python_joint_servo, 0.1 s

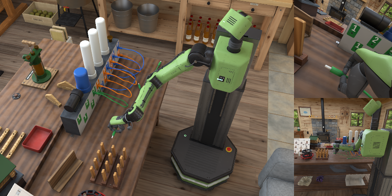R joints 4 43 94 -89 90, 448 -528 855, 13 -9 -99, 4 -99 10, 0, tips 18 37 105, 19 55 107, 7 43 67, -10 40 60. Torso joints 726. Base. Camera 1305 8 2345, -60 -23 -76, -36 93 0
arm.servo_j([0.074, 0.742, 1.639, -1.561, 1.570])
arm.gripper.move(0.000)
arm.move_thumb(0.018, 0.037, 0.105)
arm.move_index(0.019, 0.055, 0.107)
arm.move_middle(0.007, 0.043, 0.067)
arm.move_ring(-0.010, 0.040, 0.060)
torso.move(0.726)
base.move(0.000, 0.000, 0.000)

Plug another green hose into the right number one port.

arm.servo_j([0.055, 0.792, 1.855, -1.676, 1.542])
arm.move_thumb(0.019, 0.047, 0.100)
arm.move_index(0.021, 0.045, 0.102)
arm.move_middle(0.007, 0.043, 0.064)
arm.move_ring(-0.010, 0.041, 0.057)
